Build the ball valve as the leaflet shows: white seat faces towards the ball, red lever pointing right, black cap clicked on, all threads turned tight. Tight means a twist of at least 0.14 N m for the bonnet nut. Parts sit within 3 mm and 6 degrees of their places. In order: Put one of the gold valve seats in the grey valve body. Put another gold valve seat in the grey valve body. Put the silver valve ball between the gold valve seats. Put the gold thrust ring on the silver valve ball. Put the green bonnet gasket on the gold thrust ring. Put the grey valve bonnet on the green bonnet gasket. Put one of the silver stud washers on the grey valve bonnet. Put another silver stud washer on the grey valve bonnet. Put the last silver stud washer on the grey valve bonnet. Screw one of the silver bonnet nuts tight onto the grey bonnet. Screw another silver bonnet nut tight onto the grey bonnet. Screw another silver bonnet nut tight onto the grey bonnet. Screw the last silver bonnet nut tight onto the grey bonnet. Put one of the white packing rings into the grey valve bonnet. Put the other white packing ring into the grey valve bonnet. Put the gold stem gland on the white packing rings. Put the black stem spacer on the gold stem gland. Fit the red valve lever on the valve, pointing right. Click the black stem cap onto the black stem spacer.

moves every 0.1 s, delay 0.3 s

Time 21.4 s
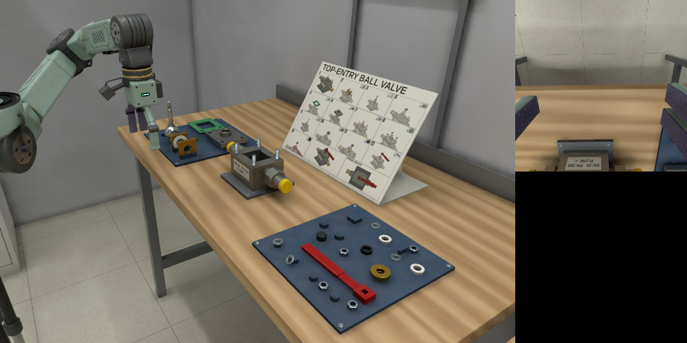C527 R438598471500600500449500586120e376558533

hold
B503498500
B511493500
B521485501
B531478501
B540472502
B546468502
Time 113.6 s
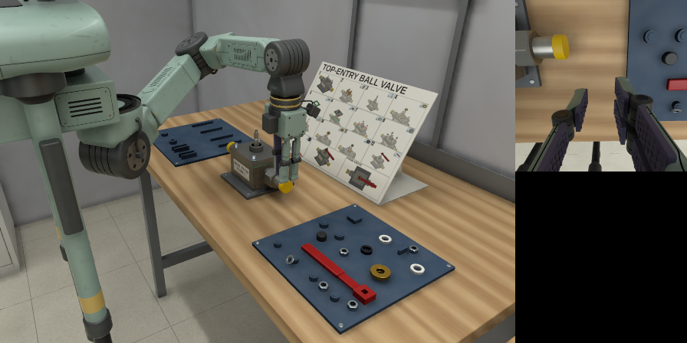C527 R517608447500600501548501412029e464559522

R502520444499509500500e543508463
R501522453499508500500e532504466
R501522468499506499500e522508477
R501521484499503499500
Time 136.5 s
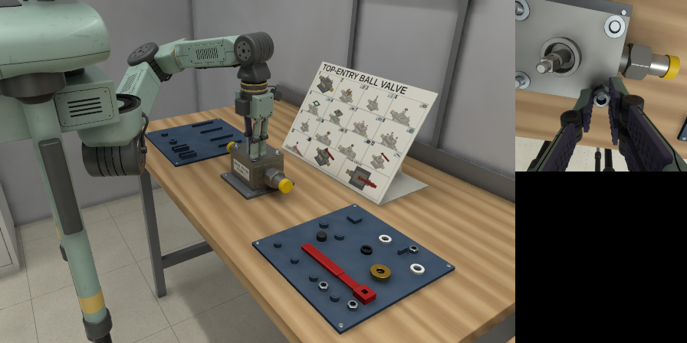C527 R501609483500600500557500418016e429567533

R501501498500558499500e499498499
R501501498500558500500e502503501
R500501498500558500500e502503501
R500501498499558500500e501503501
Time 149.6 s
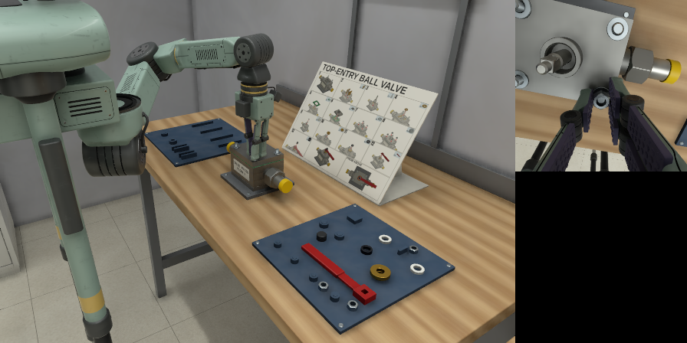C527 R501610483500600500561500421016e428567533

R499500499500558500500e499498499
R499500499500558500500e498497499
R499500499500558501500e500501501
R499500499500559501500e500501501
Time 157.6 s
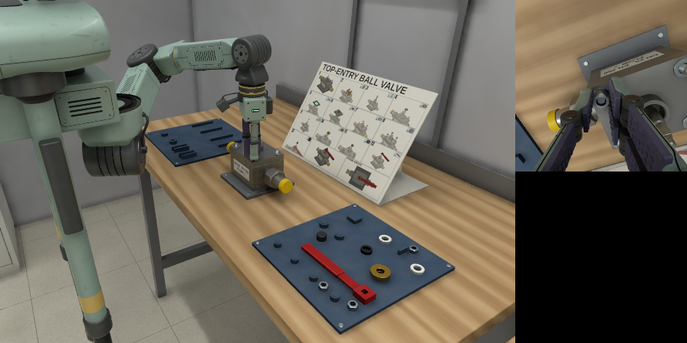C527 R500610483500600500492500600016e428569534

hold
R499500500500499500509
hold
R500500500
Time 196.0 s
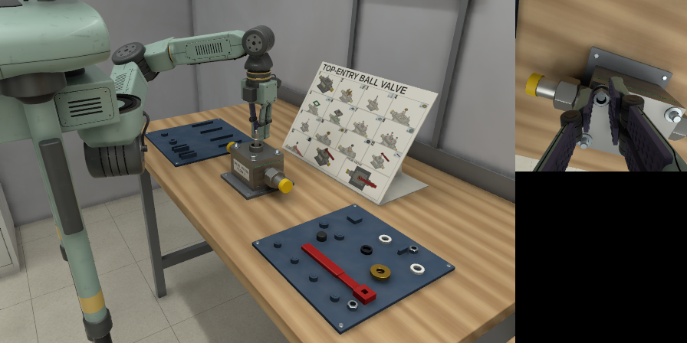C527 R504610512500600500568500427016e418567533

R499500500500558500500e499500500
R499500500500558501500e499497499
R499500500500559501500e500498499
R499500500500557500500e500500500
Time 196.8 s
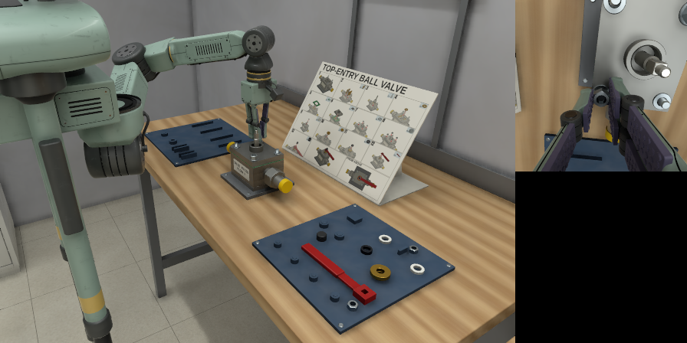C527 R504610512500600500416500446016e418567533

R499500500500557500500e500500500
R499500500500559500500e501499499
R500500500500558500500e501503501
R500500500501558500500e502504501
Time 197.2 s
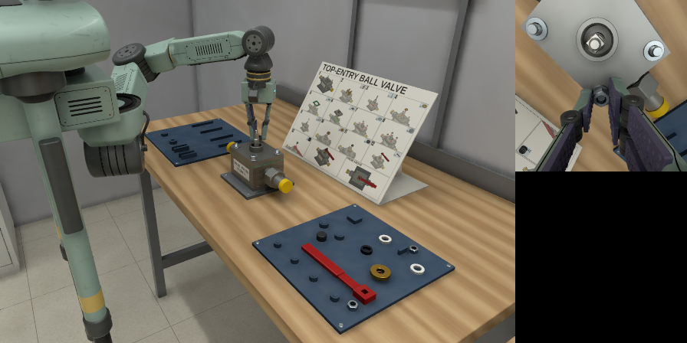C527 R504610512500600500404500529016e418567533

R500500500501553500500e501501500
R500500500500533500500
R500500500500513500500
hold
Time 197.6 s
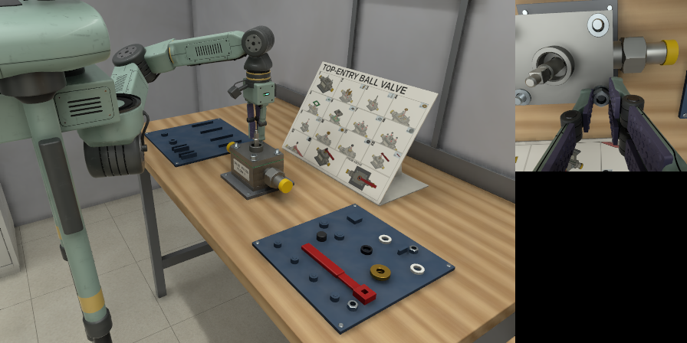C527 R504610512500600500462500592016e418568533

hold
R500500500500500500509
hold
hold
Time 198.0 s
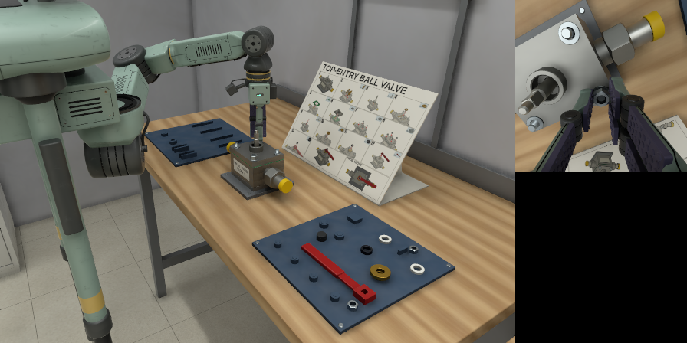C527 R504610512500600500491500600016e418569533

hold
R500500500500496500500
R500500500500477500500
R500500500500457500500e495480493
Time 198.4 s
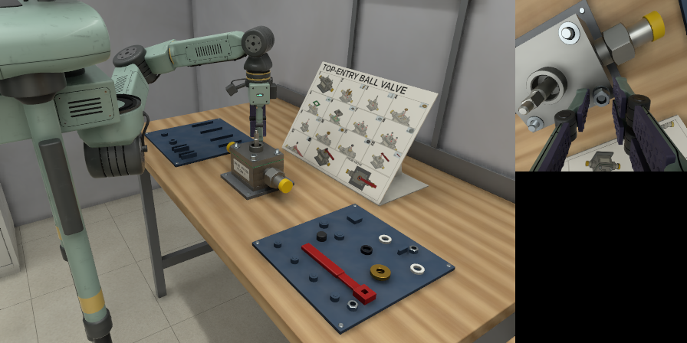C527 R504610512500600500491500600025e418569533

R500500500500447500500
R500500500500444500500
R500500500499446500500e498490496
R500500500500446500500e499497499
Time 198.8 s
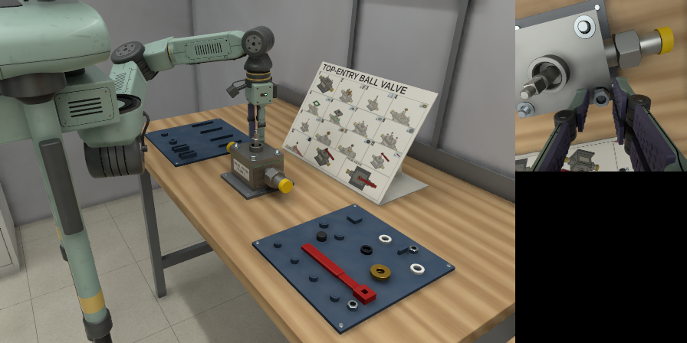C527 R504610512500600500459500591025e417565532

R500500500500446500500e500502501
R500500500500446499500e499499499
R501500500500445499500e499500500
R500499500500446500500e501502501
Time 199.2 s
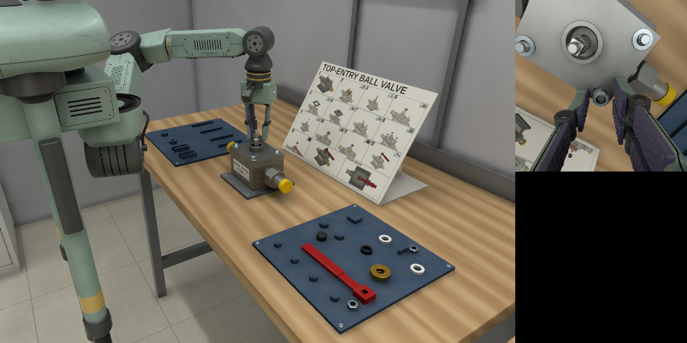C527 R504610512500600500405500531025e416559530

R500500500500446500500e500500500
R500500500500446500500e500500500
R500500500500446500500e499498499
R500500501500445500500e500502501
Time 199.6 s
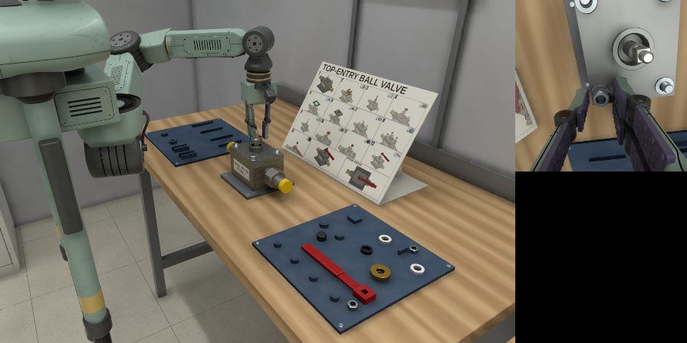C527 R504610512500600500413500451025e416559530

R500500501500444500500e499498499
R500500500500445499500e499501500
R500500500500446500500e499500500
R500500500500446500500e500501501
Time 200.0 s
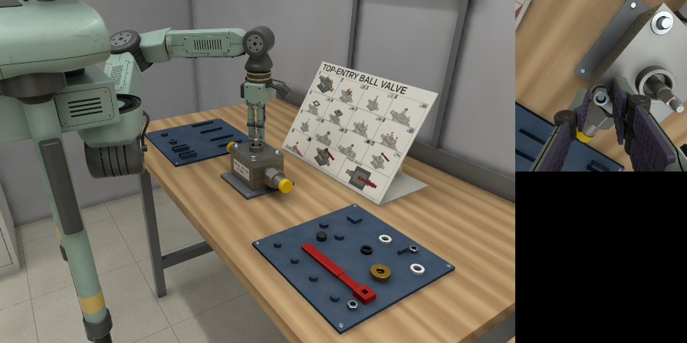C527 R504610512500600500476500403025e416559530

R500500500500445500500e499497499
R499500499500447500500e499500500
R499500500500445500500e500503501
R500500500500445500500e500500500
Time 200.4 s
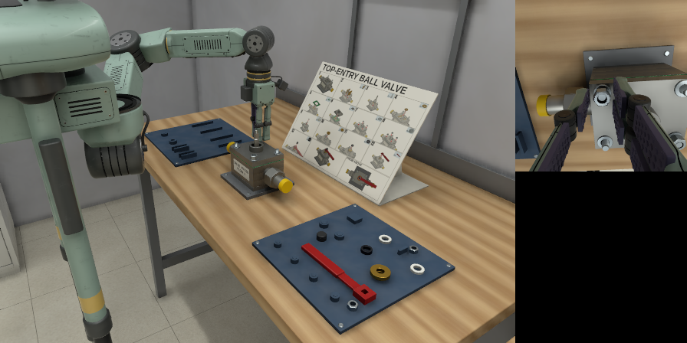C527 R504610512500600500556500417025e416559530

R500500500500445500500e501504502
R500500500500446500500e500499500
R500500500500452500500e500502501
R500500500500460500489e500501500
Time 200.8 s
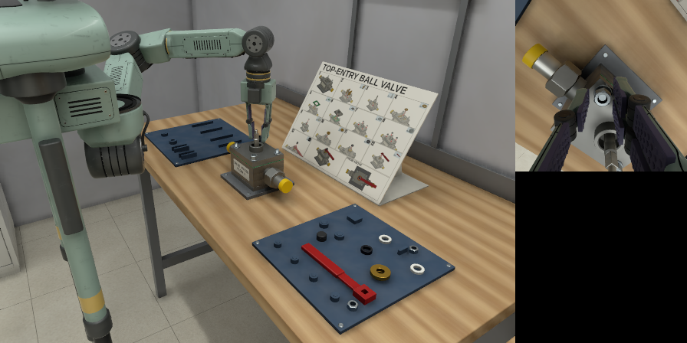C527 R504610512500600500598500483025e416559530

R500500500500477500500
R500500500500492500500
hold
R500500499500504500500
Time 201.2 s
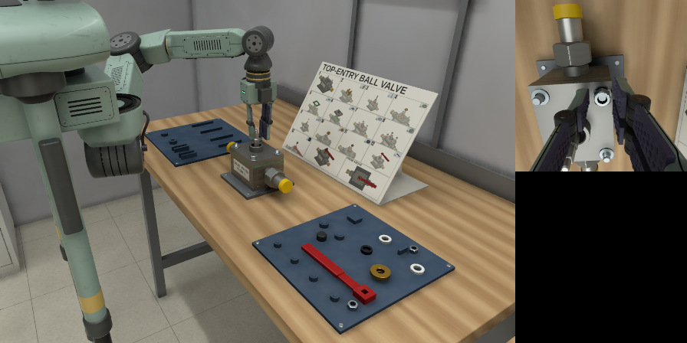C527 R504610512500600500585500552024e416560530

R500500499500524500500
R500500499500546500500e505521509
R500500499500558500500
R500500499500559500500e504516506
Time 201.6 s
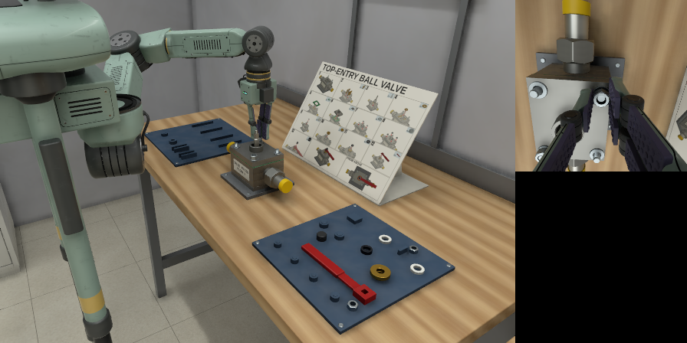C527 R504610512500600500583500556016e416559530

R499500499500560500500e501509503
R499500499500558501500e501500500
R499500499500558501500e501500500
R499500499500559501500e499497499
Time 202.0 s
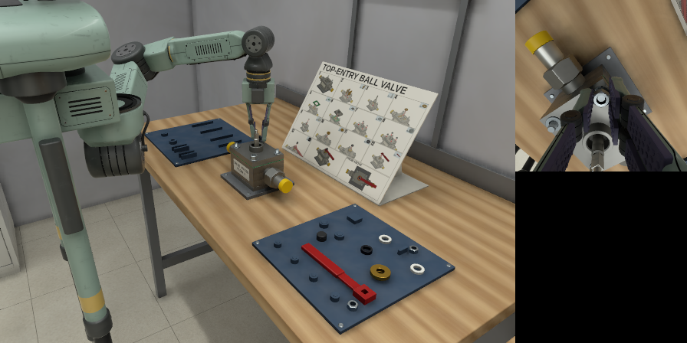C527 R504610512500600500599500484016e418567533

R499500500499559501500e501503501
R499500500499559501500e500500500
R499500500500559500500e501503501
R499500499500558500500e499499500
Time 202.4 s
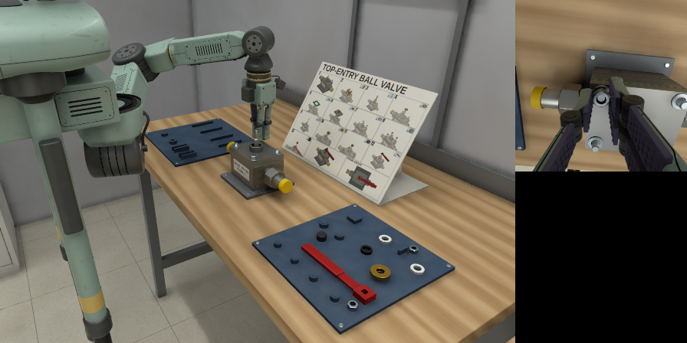C527 R504610512500600501551500414016e418567533

R499500500500559501500e500500500
R499500500500558501500e500498499
R499500500500559500500e500501500
R499500500500557500500e499499500
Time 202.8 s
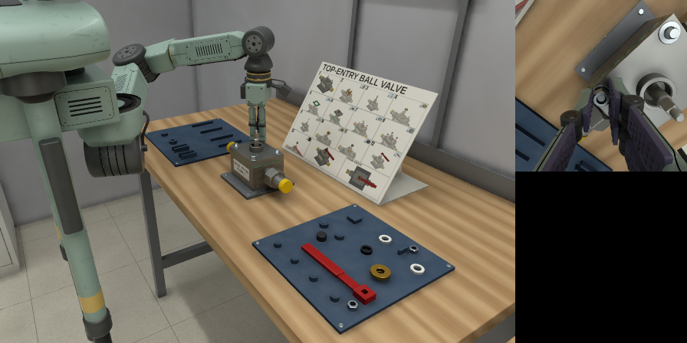C527 R504610512500600500466500406016e418568533

R499500500500559501500e501503501
R499500500500558501500e501500500
R499500500500558500500e499497499
R499500500500558500500e499497499
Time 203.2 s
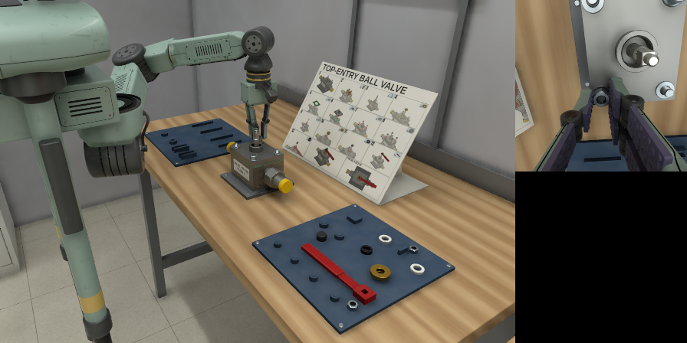C527 R504610512500600500406500465016e418568533

R499500500500558500500e501501500
R499500500500557500500e501501500
R499500500501559500500
R500500500501554500500
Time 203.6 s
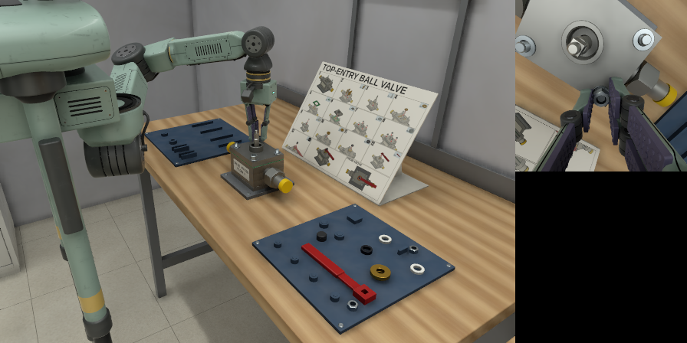C527 R504610512500600500413500550016e418567533

R500500500500533501500
R500500500500512501500
hold
hold
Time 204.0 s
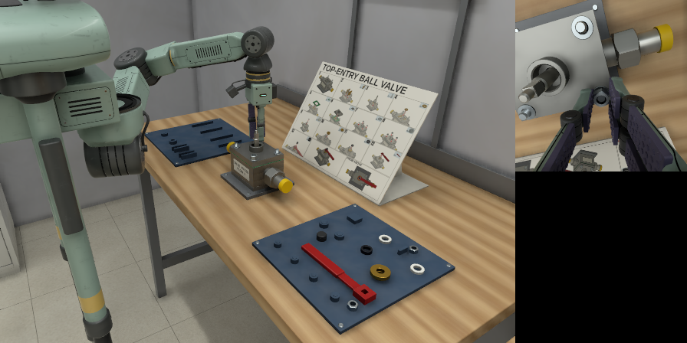C527 R504610512500600500480500598016e419572534

R500500500500500500509
hold
hold
hold
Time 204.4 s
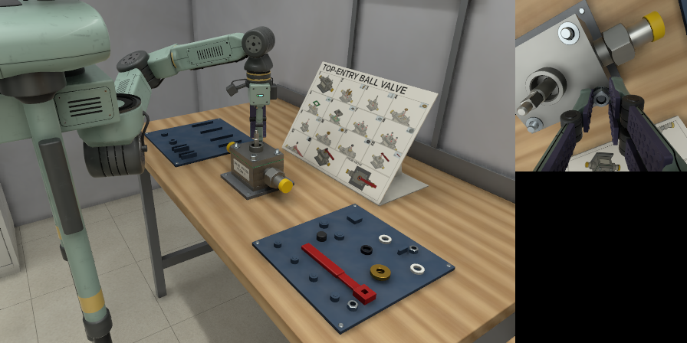C527 R504610512500600500491500600016e420573535

R500500500500496500500
R500500500500477500500
R500500500500456500500e493480494
R500500500500447499500
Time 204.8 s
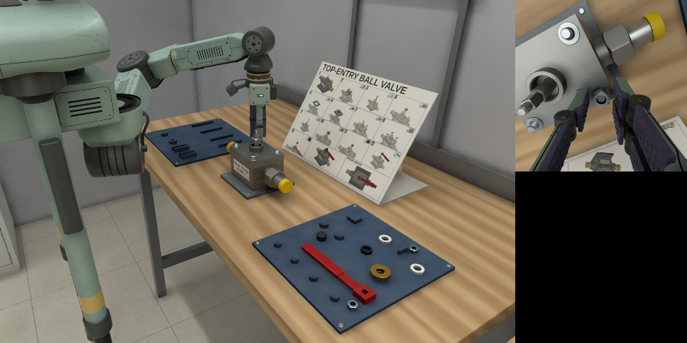C527 R504610512500600500491500600025e420573535

R500499500500445499500
R500500500500446500500
R501500500500446500500
R500500500500445500500e498492497
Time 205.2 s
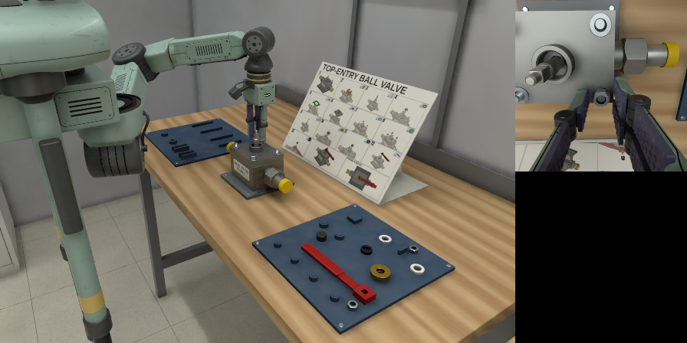C527 R504610512500600500440500580025e418566533

R500499500500445499500e498498499
R500500500500446499500e499500500
R500500500500446500500e500503501
R500500500500446500500e500501500
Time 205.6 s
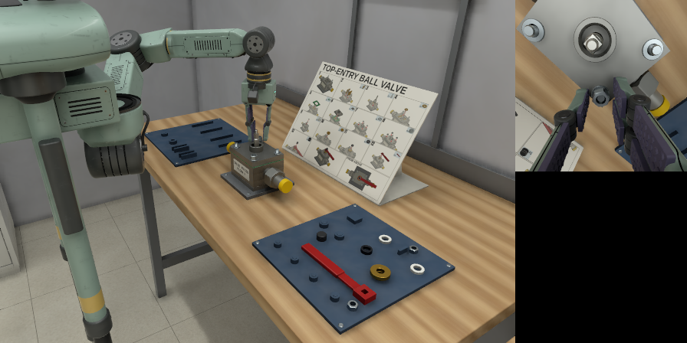C527 R504610512499600500401499511025e416559530

R500500501500445500500e500500500
R500500501500446499500e499498499
R500500500500445499500e500503501
R500500500500445500500e499498499
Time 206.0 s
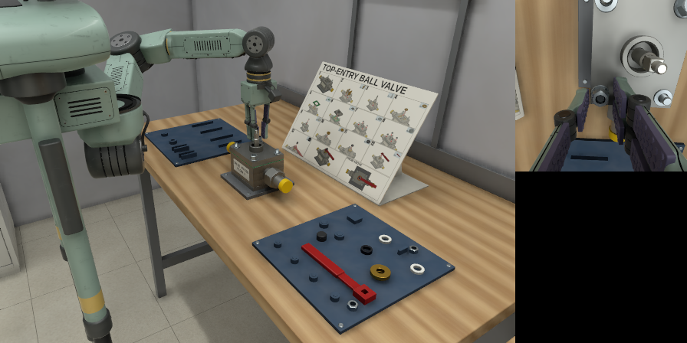C527 R504610512500600500424500435025e416559530

R500500500500444500500e500500500
R500500500500446500500e500499500
R500500500500447500500e500501501
R500500500500444500500e499498499
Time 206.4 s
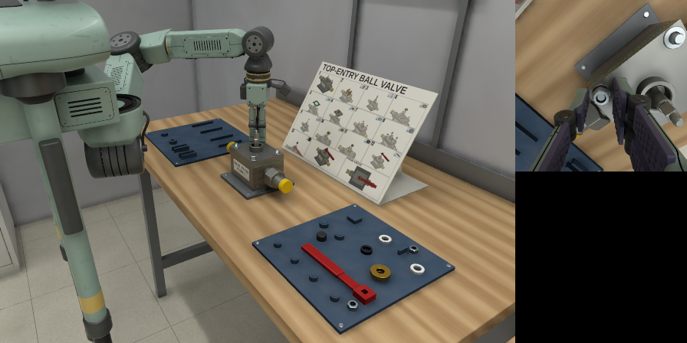C527 R504610512500600500496500400025e416559530

R500500500500445499500e499500500
R500500500500445500500e500502501
R499500500500446500500e500500500
R500500500500445500500e499500500
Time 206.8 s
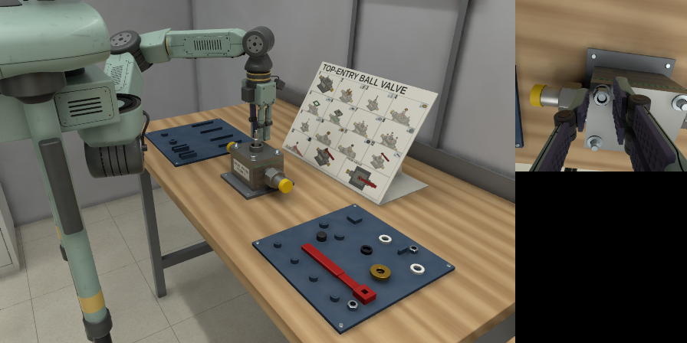C527 R504610512500600500570500429025e416559530

R500500499500446500500e499498499
R500500499500452500500e501504502
R500500500500460500489e500504502
R500500500500476500500
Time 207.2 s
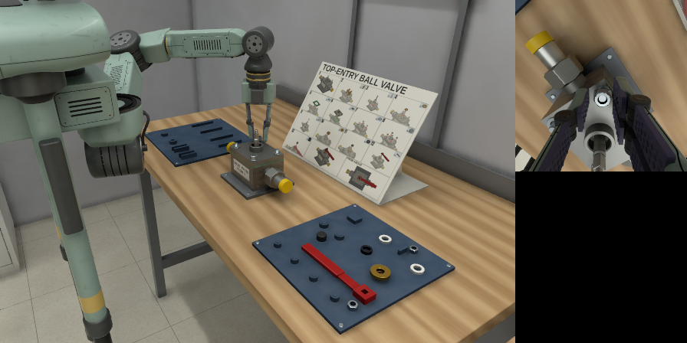C527 R504610512500600500600500504025e416559530

hold
R500500500500499500500
R499500500500504500500
R499500500500524500500
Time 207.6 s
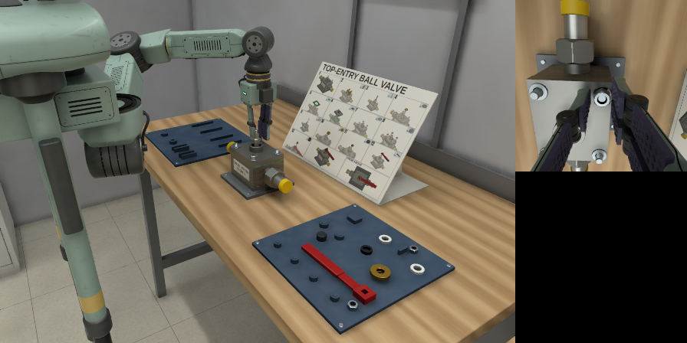C527 R504610512500600500582500557019e416559530

R499500500500547500500
R499500500500557500500e507526510
R499500500500559501500e505516506
R499500500500559501500e503506502
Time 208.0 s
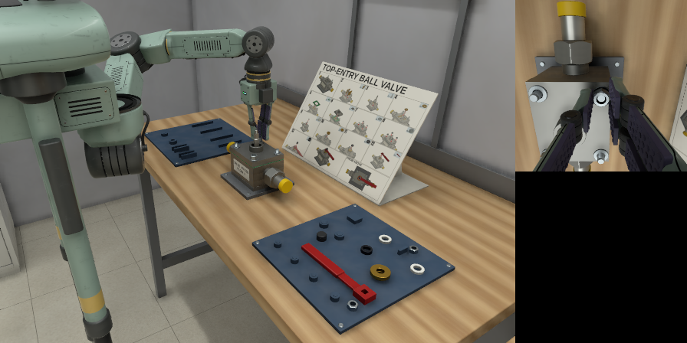C527 R504610512500600500589500546016e416561530

R499500500500558500500e500501500
R499500500500560500500e500503501
R499500500500558501500e500497499
R499500500500559501500e501500500
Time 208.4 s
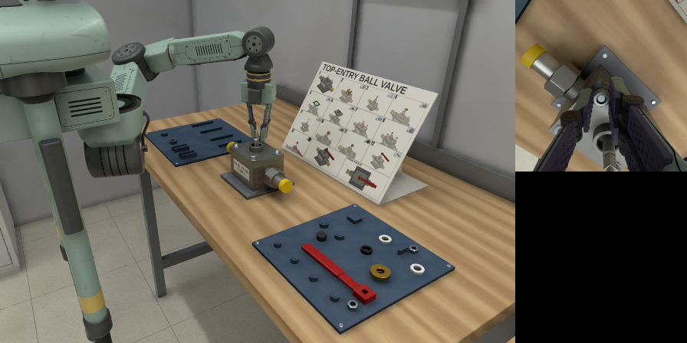C527 R504610512500600500593500464016e418567533

R499500500500558501500e500499500
R499500500500558500500e501503501
R499500500500558500500e499498499
R499500500500559501500e500500500
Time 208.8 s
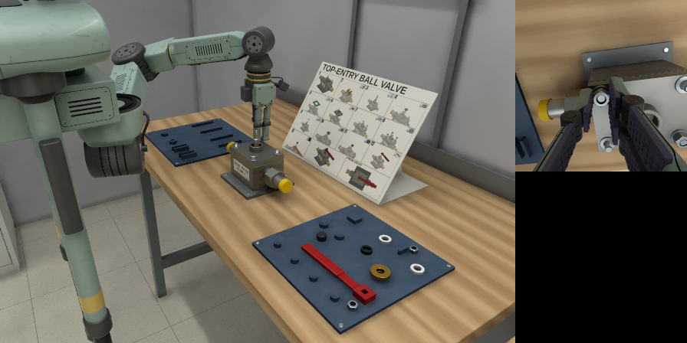C527 R504610512500600500531500405016e418568533

R499500500500558501500e500497499
R499500500500558501500e500502501
R499500500500557500500e500500500
R499500500500558500500e499503501
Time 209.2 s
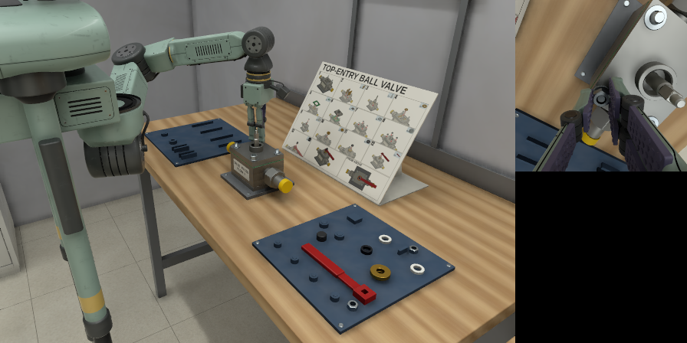C527 R504610512500600500447500415016e418568533

R499500500500558500500e500498499
R499500500500558501500e501502501
R499500500501558500500e500500500
R499500500501558500500e499497499
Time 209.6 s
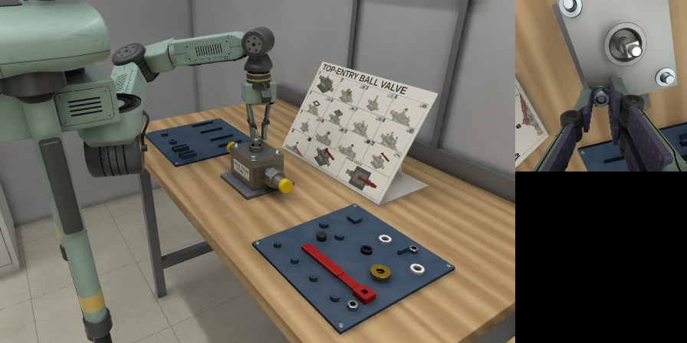C527 R504610512500600500401500486016e418568533

R499500500500559501500e500497499
R499500500500559501500
R499500500500555500500
R499500500500533500500
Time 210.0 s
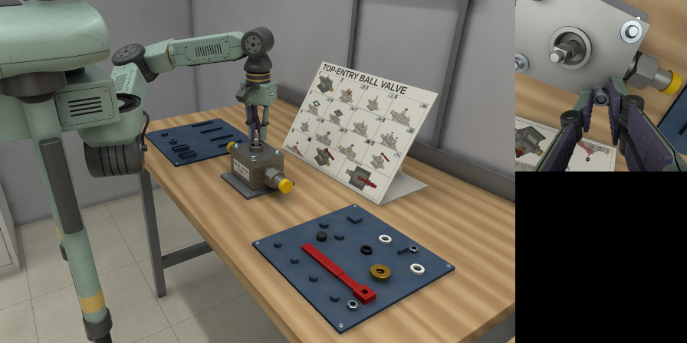C527 R504610512501600500425500567016e418568533

R500500500500512501500
hold
hold
R499500500500499500509
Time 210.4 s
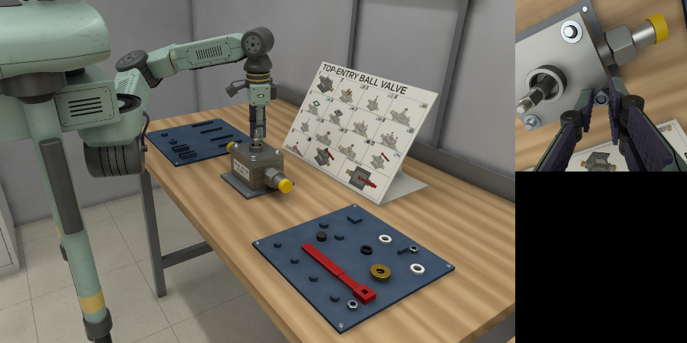C527 R504610512500600500489500599016e419573535

hold
hold
hold
R501500500500496500500
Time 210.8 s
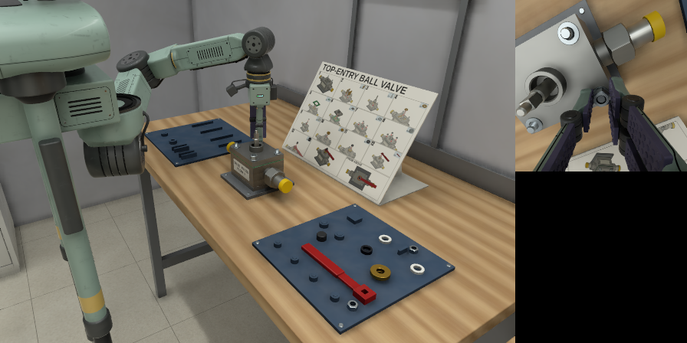C527 R504611512500600500491500600017e420573535

R501500500500477500500
R500500500500457500500e494481494
R500500500500448500500
R500500500500446499500
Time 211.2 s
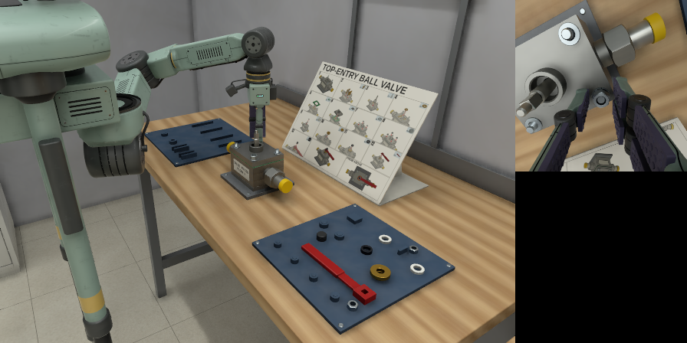C527 R504610512500600500488500599025e419573535

R500500500500445499500
R500499500500445500500
R500500500500446500500e499490496
R501500500500445500500e500501501
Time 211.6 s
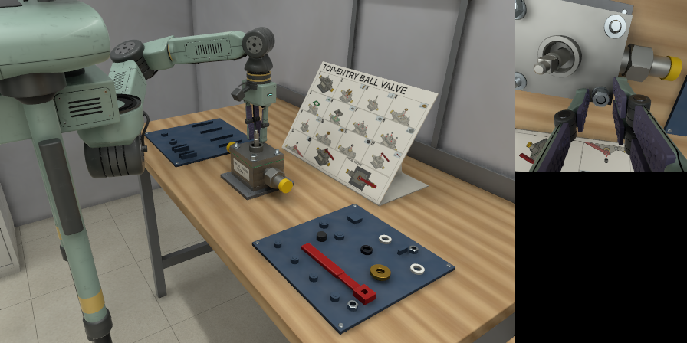C527 R504611512500600500426500567025e417564532

R501500500500446499500e500502501
R500500500500445500500e500500500
R500500500500446500500e499498499
R500500501500445500500e500502501
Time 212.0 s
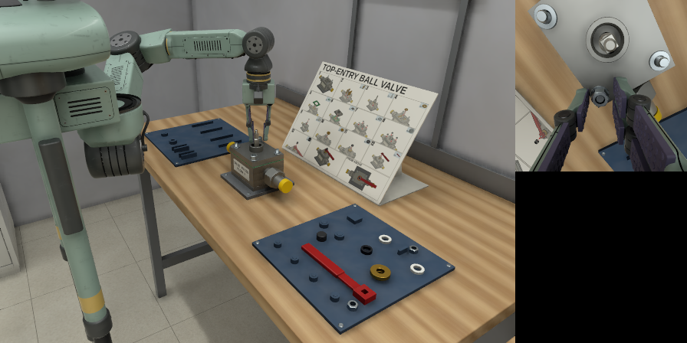C527 R504611512500600500400500491025e416560530

R500500501500445500500e499499500
R500500500500445499500e500501500
R500500500500445500500e498496498
R500500500500445500500e500500500
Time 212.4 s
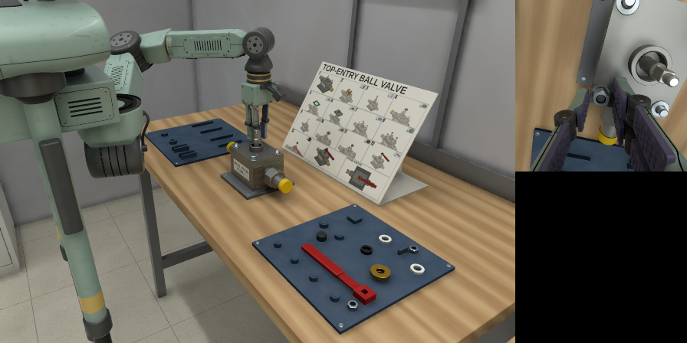C527 R504611512500600500439500421025e416560530

R500500500500445500500e500501501
R499500500500445500500e500503501
R499500500500446500500e499498499
R500500500500445500500e499499500
